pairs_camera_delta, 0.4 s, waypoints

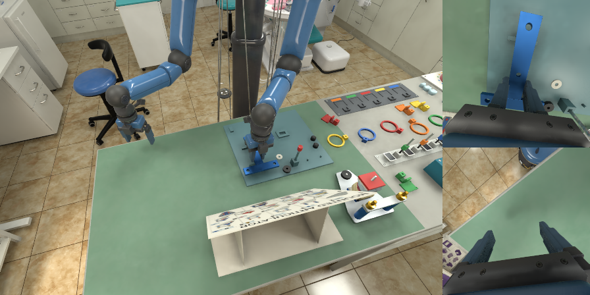R -339 -34 904, 4 62 79, 99 9 -13, 94. L 142 36 864, 4 62 78, 96 -23 14, 31. Base. Camera 761, -4 -62 -79

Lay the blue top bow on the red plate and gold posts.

R: position x=+0 y=+0 z=+0 | L: position x=-2 y=-30 z=-43 rotation rx=+0.1 ry=+0.0 rz=+0.0 grip=-9 | base forward=+0 left=+0 turn_left=+0.0
